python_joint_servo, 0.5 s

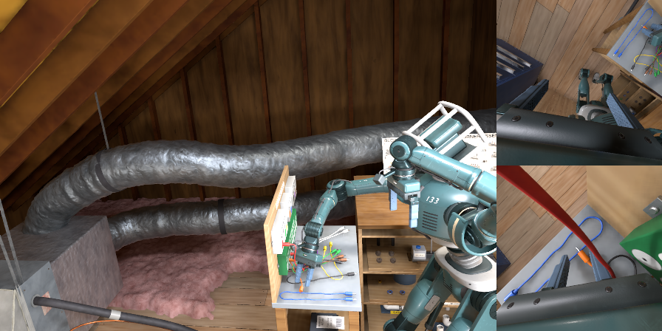R joints 79 31 -93 86 72 -54 21, 579 -77 45, 36 30 -88, 62 -79 -1, 38. L joints 160 48 -118 98 -43 110 -132, 331 250 448, 0 0 -100, 0 -100 0, 110. Torso joints 377. Base. Camera 886 1316 1038, -10 -94 -32, -98 14 -11
right.servo_j([1.379, 0.544, -1.618, 1.501, 1.253, -0.949, 0.373])
right.gripper.move(0.038)
left.servo_j([2.787, 0.830, -2.063, 1.716, -0.742, 1.928, -2.305])
left.gripper.move(0.110)
torso.move(0.377)
base.move(0.000, 0.000, 0.000)

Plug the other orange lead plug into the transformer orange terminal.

right.servo_j([1.389, 0.529, -1.645, 1.493, 1.217, -0.946, 0.475])
right.gripper.move(0.030)
